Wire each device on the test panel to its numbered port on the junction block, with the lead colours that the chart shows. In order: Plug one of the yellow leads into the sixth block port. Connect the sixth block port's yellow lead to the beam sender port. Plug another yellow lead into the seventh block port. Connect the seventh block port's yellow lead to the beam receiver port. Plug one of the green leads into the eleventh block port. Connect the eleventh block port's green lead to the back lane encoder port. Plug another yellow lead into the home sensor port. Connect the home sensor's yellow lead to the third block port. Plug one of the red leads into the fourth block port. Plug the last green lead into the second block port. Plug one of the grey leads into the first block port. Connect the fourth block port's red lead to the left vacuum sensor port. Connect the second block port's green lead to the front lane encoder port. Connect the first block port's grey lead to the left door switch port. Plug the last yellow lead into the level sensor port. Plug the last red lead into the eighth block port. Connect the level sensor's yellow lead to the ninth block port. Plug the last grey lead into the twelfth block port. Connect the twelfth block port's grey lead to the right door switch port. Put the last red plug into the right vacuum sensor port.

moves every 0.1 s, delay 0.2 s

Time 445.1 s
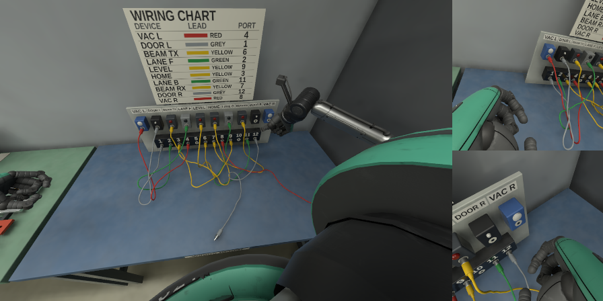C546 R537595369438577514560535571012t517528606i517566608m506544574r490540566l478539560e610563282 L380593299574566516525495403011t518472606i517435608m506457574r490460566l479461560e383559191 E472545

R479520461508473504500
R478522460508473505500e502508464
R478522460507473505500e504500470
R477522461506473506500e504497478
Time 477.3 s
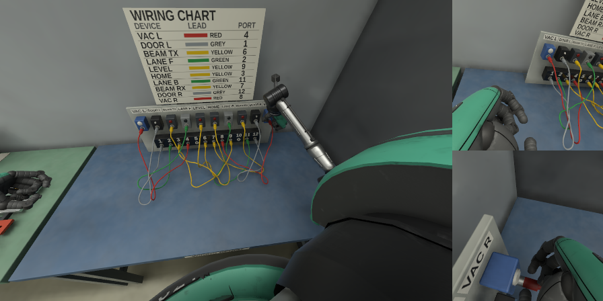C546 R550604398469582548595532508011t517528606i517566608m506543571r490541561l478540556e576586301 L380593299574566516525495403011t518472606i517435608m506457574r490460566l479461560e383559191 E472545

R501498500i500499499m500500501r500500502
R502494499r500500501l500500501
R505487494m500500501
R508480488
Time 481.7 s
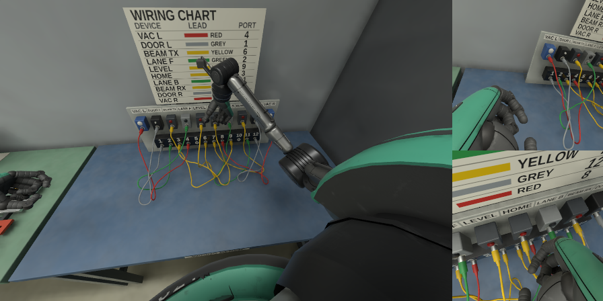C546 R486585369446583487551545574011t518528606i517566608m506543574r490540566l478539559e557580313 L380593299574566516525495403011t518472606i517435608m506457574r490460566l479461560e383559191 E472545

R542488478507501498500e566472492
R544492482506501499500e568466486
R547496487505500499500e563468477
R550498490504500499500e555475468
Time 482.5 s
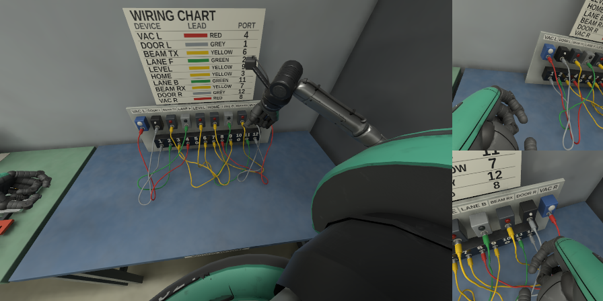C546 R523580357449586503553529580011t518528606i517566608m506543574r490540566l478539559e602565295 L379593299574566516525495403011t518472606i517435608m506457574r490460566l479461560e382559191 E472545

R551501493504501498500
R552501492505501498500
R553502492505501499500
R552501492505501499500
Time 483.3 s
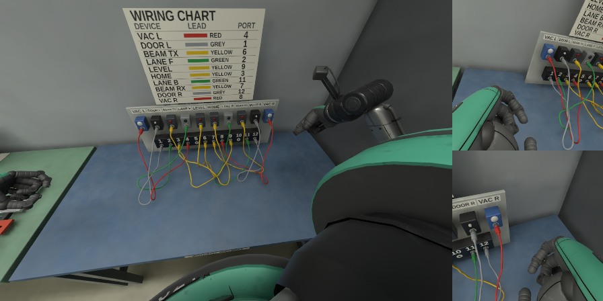C546 R559580352451586514554518582011t518528606i517566608m506543574r490540566l478539559e603582262 L379593299574566516525495403011t518472606i517435608m506457574r490460566l479461560e382559192 E472545

hold
hold
hold
hold
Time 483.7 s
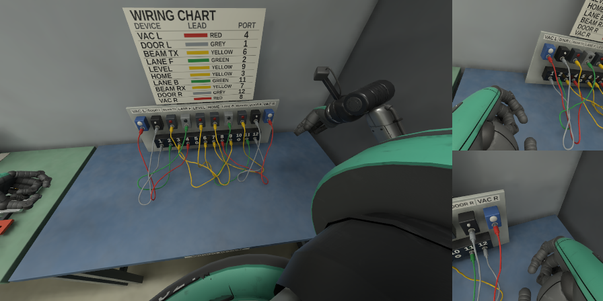C546 R559580352451586514554518582011t518528606i517566608m506543574r490540566l478539559e603582262 L380593299574566516525495403011t518472606i517435608m506457574r490460566l479461560e383559191 E472545

hold
hold
hold
hold
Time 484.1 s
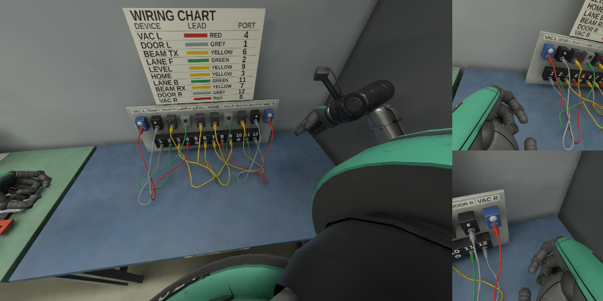C546 R559580352451586514555518582011t518528606i517566608m506543574r490540566l478539559e603582262 L380593299574566516525495403011t518472606i517435608m506457574r490460566l479461560e383559191 E472545

hold
hold
hold
hold
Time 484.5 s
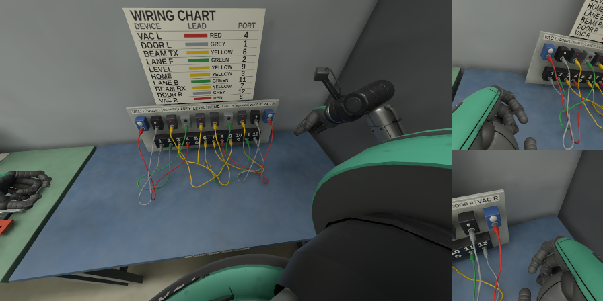C546 R559580352451586514555518582011t518528606i517566608m506543574r490540566l478539559e603582262 L380593299574566516525495403011t518472606i517435608m506457574r490460566l479461560e383559191 E472545

done
